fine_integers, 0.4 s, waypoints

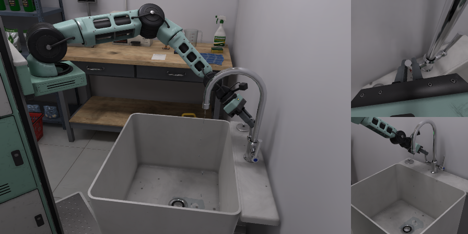R 788 -616 975, 30 -74 -60, -90 -43 9, 13. Camera 14 -1095 1487, 55 67 -50, 79 -62 3
78771,-61565,97480,20681,-12369,9602,1297

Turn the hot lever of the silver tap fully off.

79195,-62044,97295,21433,-12480,8284,1
